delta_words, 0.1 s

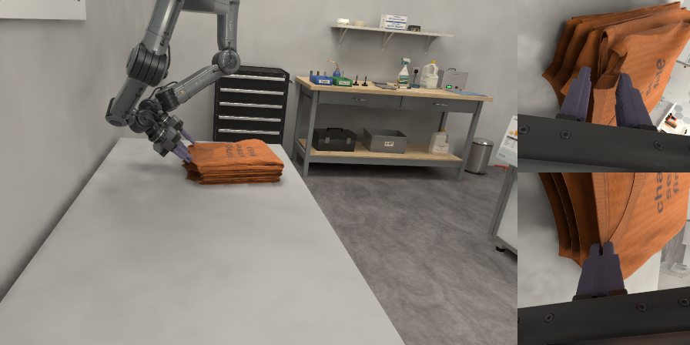R -221 464 1351, 73 64 22, 61 -77 19, 2. L -243 462 1503, 74 67 8, 67 -74 8, 32. Base. Camera 1344, 3 35 94, 100 -8 0

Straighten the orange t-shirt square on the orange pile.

R right 0 close 2 L right 2 down 1 tipaway 0 B500500500
